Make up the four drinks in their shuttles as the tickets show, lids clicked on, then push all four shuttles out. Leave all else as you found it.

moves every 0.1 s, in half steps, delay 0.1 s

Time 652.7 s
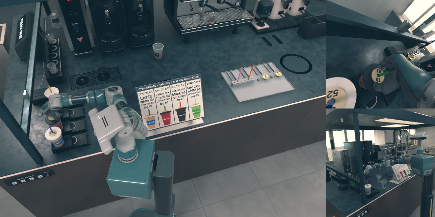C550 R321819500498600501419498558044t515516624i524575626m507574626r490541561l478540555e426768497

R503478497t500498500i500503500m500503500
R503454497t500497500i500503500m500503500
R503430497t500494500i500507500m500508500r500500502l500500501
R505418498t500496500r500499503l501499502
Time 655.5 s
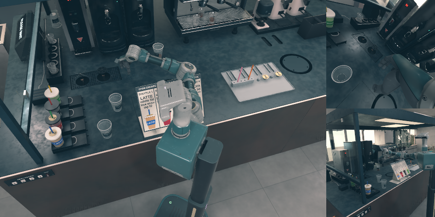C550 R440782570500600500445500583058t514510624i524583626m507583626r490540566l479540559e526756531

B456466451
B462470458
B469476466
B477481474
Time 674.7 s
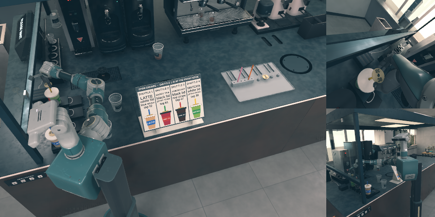C550 R304803556498600502436498577043t515517624i524574626m507574626r490541561l479541555e399763506

R502506494
R502508494
R501508496
hold
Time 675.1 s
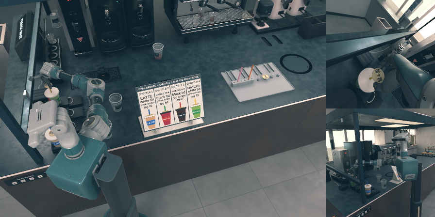C550 R304805556498600502436498577043t515517624i524574626m507574626r490541561l479541555e399764506

hold
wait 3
R503506497
R503516497
R501528496e496504499
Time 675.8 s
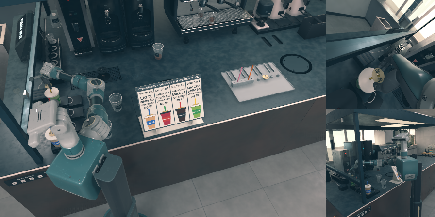C550 R304806556498600502436498577043t515517624i524574626m507574626r490541561l479541555e399764506

R500540494
R502542494
R502540494
R501528496
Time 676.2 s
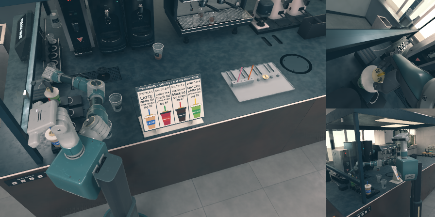C550 R304815556498600502436498577043t515517624i524574626m507574626r490541561l479541555e399767505

R501520496
R503508497
R503504497
hold
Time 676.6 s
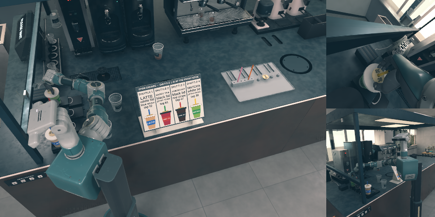C550 R304819556498600502436498576043t515517624i524574626m507574626r490541561l479541555e399767505

hold
hold
hold
Rt501503500i499499500m500499500
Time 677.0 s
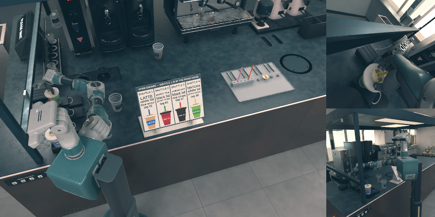C550 R304819556498600501436498576043t515517624i524574626m507574626r490541561l479541555e398767505

R503502497t500499500i500499500m500499500
Ri500501500m500501500
R503498497t500498500i500502500m500502500
R503478497t500497500i500503500m500503500
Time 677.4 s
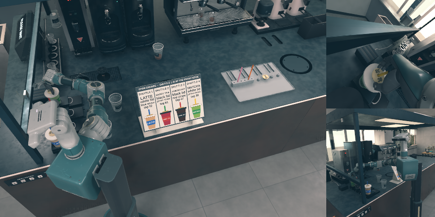C550 R304819556498600501436498576044t515516624i524575626m507574626r490541561l479541555e398767505

R503450497t500496500i500503500m500503500
R503420497t500494500i500508500m500508500r500500502l500500501
R506406496500500500500t500497500i500506500l500499503
R517402500l500498503
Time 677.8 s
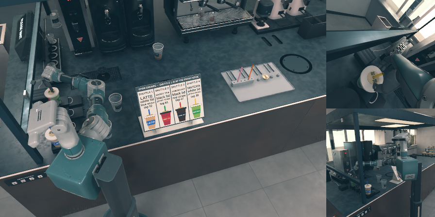C550 R304809556498600502436498577052t515512624i524579626m507579626r490541561l479541555e399765506

R528406504499500497500m500501499r500500502l500499503
R536408506r500500502
R534412505499498497500r500500502e511464506
R530428504r500500502
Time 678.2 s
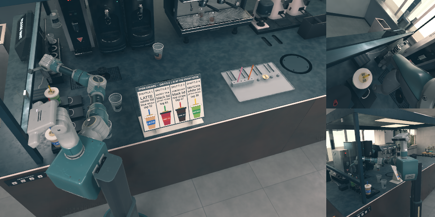C550 R309789557499600501436499577058t515510624i524583626m507583625r490540564l478539559e401758507

R522448503498500499500
R511472500
hold
hold
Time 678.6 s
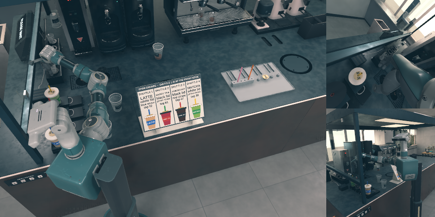C550 R314777559500600500436500576058t515510624i524583626m507583625r490540566l478539559e403753508

hold
B499499500
B496497498
B491492494
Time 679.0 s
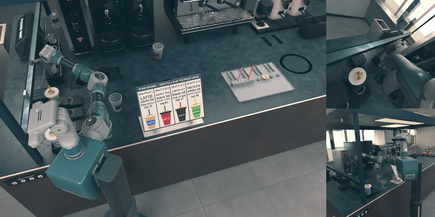C550 R314778559500600500436500576058t515510624i524583626m507583625r490540566l478539559e404753509

B484486490
B477480486
B471475482
B465471478
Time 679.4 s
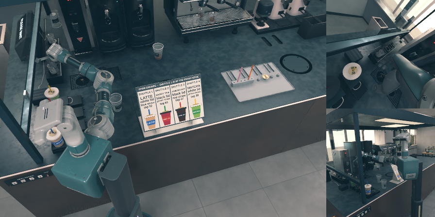C550 R329778566500600500438500579058t515510624i524583626m507583625r490540566l478539559e421753513

B460467475
B456464473
B453461471
R501498496 B450459469
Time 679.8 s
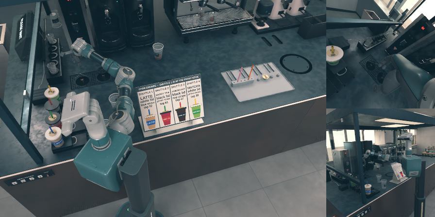C550 R360778578500600500444500583058t515510624i524583626m507583625r490540566l478539559e445753519

B448457468
B447456467
B447456467
B448457468
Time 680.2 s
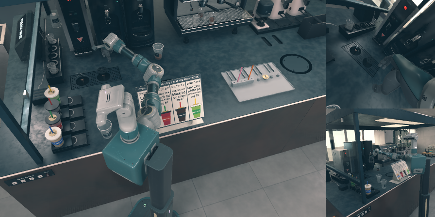C550 R407778592500600500452500588058t515510624i524583626m507583625r490540566l478539559e485753525

B450459469
B453461471
B456464473
B460467476
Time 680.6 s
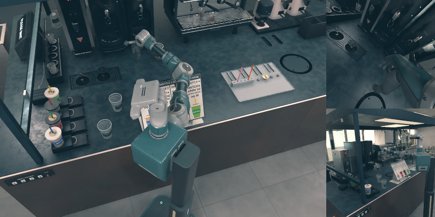C550 R454778602500600500460500592058t515510624i524583626m507583625r490540566l478539559e525753527

B465471478
B471475482
B477480485
B484486490
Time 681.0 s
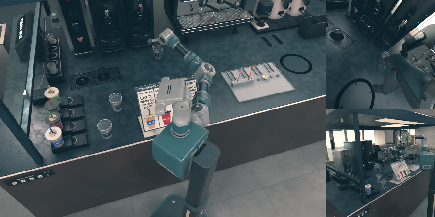C550 R488778605500600500467500594058t515510624i524583626m507583625r490540566l478539559e554753527

B490492494
B496496498
B499497498
B498494497
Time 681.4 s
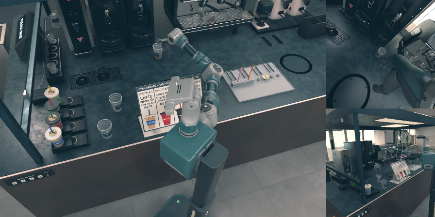C550 R499778606500600500469500595058t515510624i524583626m507583625r490540566l478539559e563753526

B495489494
B492483491
B490479488
B488475487
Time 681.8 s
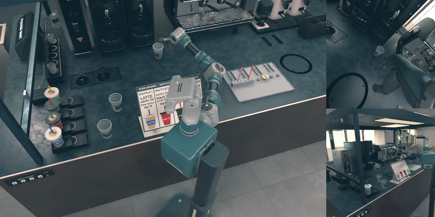C550 R506778609500600500470500595058t515510624i524583626m507583625r490540566l478539559e570753527

B486471486
B485468484
B484465482
B482463480
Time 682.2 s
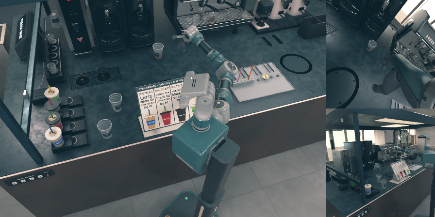C550 R528778615500600500474500597058t515510624i524583626m507583625r490540566l478539559e587753531

B480460479
B480458478
B479456477
B478455476
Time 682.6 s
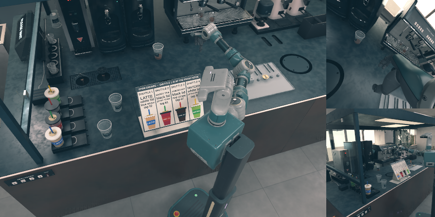C550 R559778621500600500480500598058t515510624i524583626m507583625r490540566l478539559e613753534

B478454476
B478454476
B478454476
B478454476
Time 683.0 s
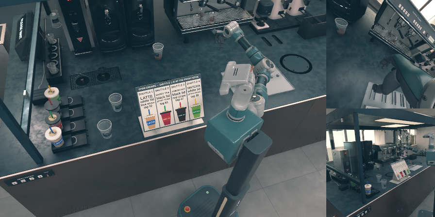C550 R600778628500600500488500599058t515510624i524583626m507583625r490540566l478539559e650753536

B478455476
B479457477
B480459478
B481461480
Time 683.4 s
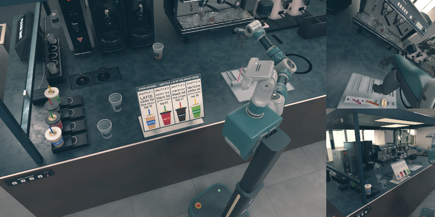C550 R631778630500600500495500600058t515510624i524583626m507583625r490540566l478539559e672753536

B483464481
B485467483
B486470484
B487473486
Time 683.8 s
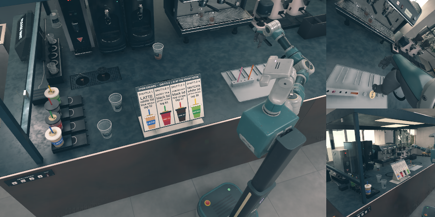C550 R661778631500600500501500600058t515510624i524583626m507583625r490540566l478539559e696753534

B489477488
B492482491
B494486493
B496490495
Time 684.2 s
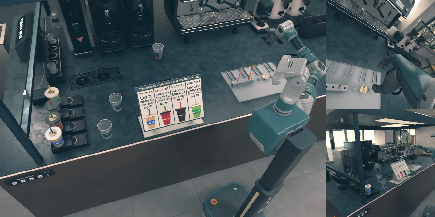C550 R680778630500600500504500600058t515510624i524583626m507583625r490540566l478539559e711753532

B497495497
hold
hold
hold
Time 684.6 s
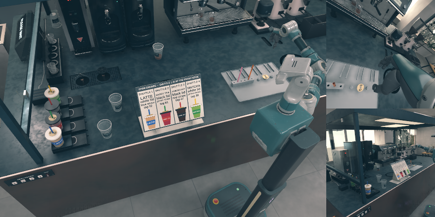C550 R685778630500600500505500600058t515510624i524583626m507583625r490540566l478539559e715753532

hold
hold
hold
hold
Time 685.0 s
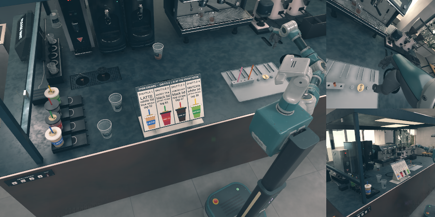C550 R684778630500600500505500600058t515510624i524583626m507583625r490540566l478539559e715753532

hold
R505522493500504500500
R513550492502508501500
R522574491503512499500
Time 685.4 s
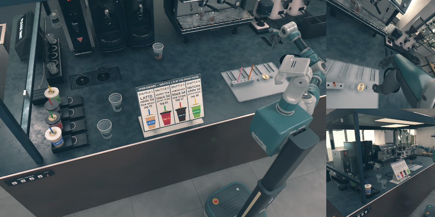C550 R685781629500600500507500600058t515510624i524583626m507583625r490540566l478539559e716754531

R525588488503514499500
R524596487502512501500
R521596488502510501500
R516598491502508501500
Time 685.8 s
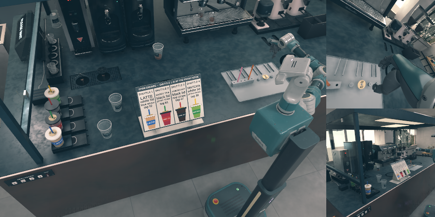C550 R691804627500600502517498599058t515510624i524583626m507583625r490540566l478539559e722760526

R511598493502506501500
R506600494e494524500
R504600495
R503594497
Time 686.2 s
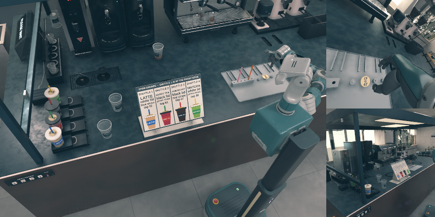C550 R693826627500600502520498598058t515510624i524583626m507583625r490540566l478539559e721766524

R504590495501500498500
R502572494
R502550494
R501532496
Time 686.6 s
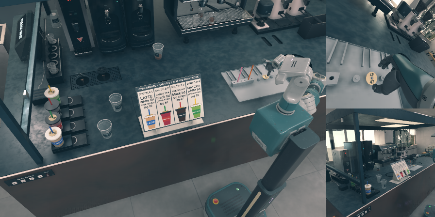C550 R694842626500600502519498598058t515510624i524583626m507583625r490540566l478539559e718772525

R501520496
R499508496
hold
hold
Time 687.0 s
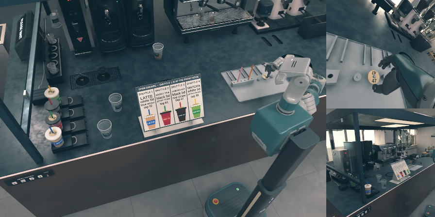C550 R695845626501600502519498598058t515510624i524583626m507583625r490540566l478539559e717773525

R499498497
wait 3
R497516497
R495532496
R495534496
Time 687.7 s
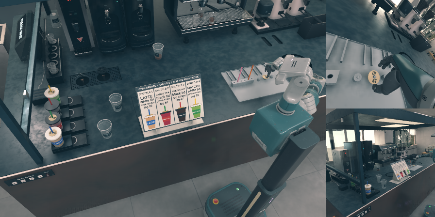C550 R694846626500600502519498598058t515510624i524583626m507583625r490540566l478539559e716774525

R497522497
R499510496
hold
hold
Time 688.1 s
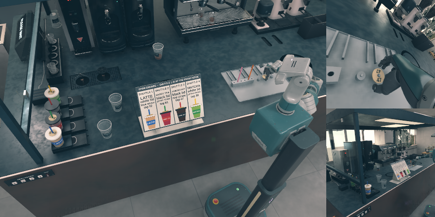C550 R694852626501600502519498598058t515510624i524583626m507583625r490540566l478539559e714777526

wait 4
Rt500506500i500496499m500495500
hold
Ri500495499
Rt500504500i500495500m500496500
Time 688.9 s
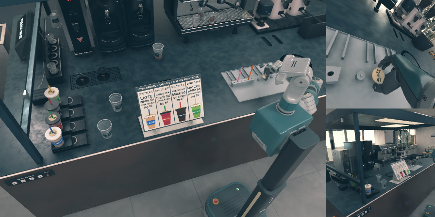C550 R694852626501600502519498598051t515514624i524580625m507580625r490540566l478539559e714777526

Rt500504500m500496500
Ri500495500m500496500
Rt500499500i500499500m500496500
Rt500501500m499500500
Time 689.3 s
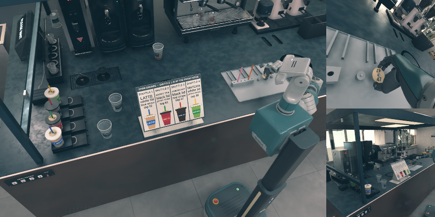C550 R694852626501600502519498598043t515517624i524576625m507575625r490540566l478539559e714777526

Rt500505499m499500500r500500498l501500499
Ri499499500r500500497l501500497
R499494496i499498500m500498500
R499484496t500503500r500500497
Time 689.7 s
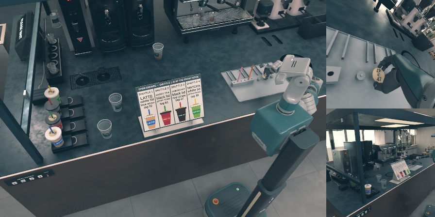C550 R694852626501600502519498598043t515518624i524576625m506576625r490540564l479539557e714777526

R499472496i500497500l500501498
R499460497r500501498
R499442497
R498418495499500502500e519466500
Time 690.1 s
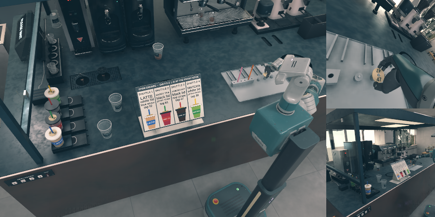C550 R694844626501600502519498598043t515518624i524576625m506575625r490541561l479540555e717773525

R499400496497500501500e520460498
R499392496e517460500
R498392495
R498394495
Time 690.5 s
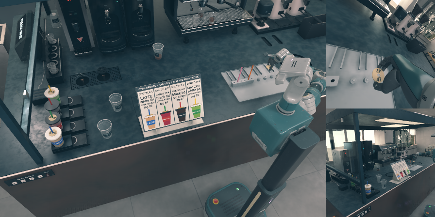C550 R694822626500600502520498598043t515518624i524576625m506575625r490541561l479540555e722764524

R488398498497492501500
R473406503500480500500
R461422508502472501500
R454446510502466501500
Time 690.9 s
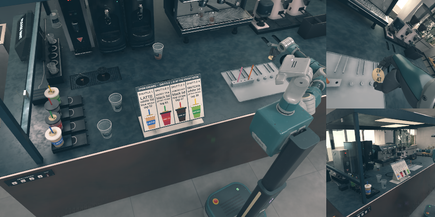C550 R690804627500600501510499599043t515518624i524576625m506575625r490541561l479540555e722760525

R457466508502468501500
R463480504503474499500
R477486500503484499500
R490492499
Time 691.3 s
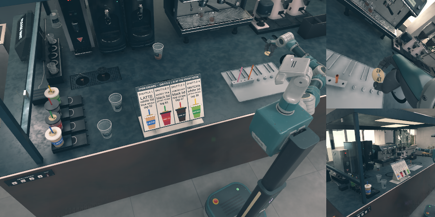C550 R682797629500600502488498599043t515518624i524576625m506575625r490541561l479540555e718759528

hold
hold
hold
B501501500
B502504502
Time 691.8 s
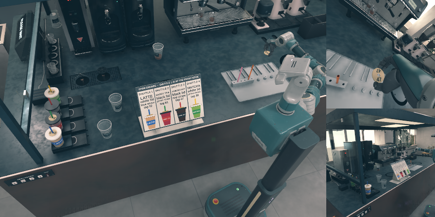C550 R682797630500600503488497599043t515518624i524576625m506575625r490541561l479540555e718759528

B504509503
B506513505
B508518507
B510522509
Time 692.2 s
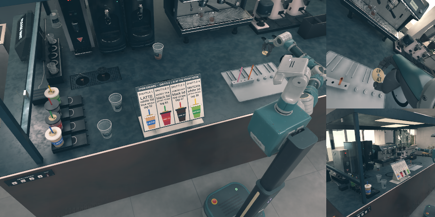C550 R677797630499600503487497599043t515518624i524576625m506575625r490541561l479540555e714760529

B513526510
B515530512
B516534513
B517538515
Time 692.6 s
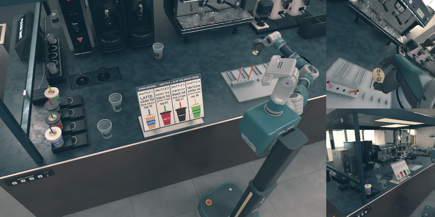C550 R655797631499600502483497599043t515518624i524576625m506575625r490541561l479540555e693760531

B519542516
B521545517
B523548518
B524551520
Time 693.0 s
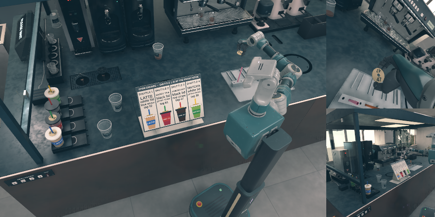C550 R629797630499600503479497598043t515518624i524576625m506575625r490541561l479540555e674760532

B525555521
B526557522
B527559523
R499498496 B528561524
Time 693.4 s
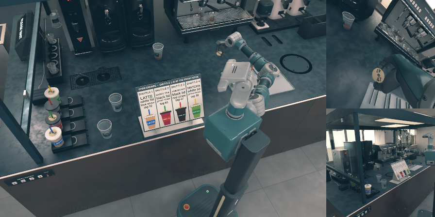C550 R590797628499600502473497596043t515518624i524576625m506575625r490541561l479540555e642760533

B529564525
B530565525
B530566525
B531567526
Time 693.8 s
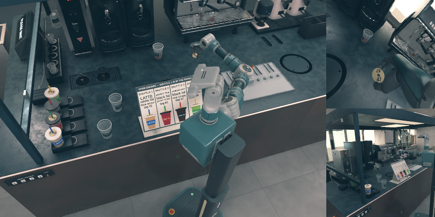C550 R540797621499600502465497594043t515518624i524576625m506575625r490541561l479540555e594760530

B531568526
B531568526
B531569526
B531568527
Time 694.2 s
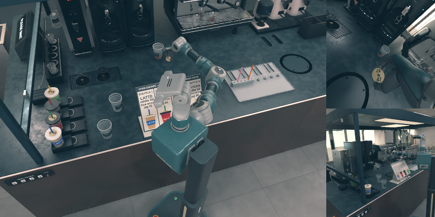C550 R498797612499600502459497591043t515518624i524576625m506575625r490541561l479540555e564760526

B531568526
B531567526
B530566525
B529564525
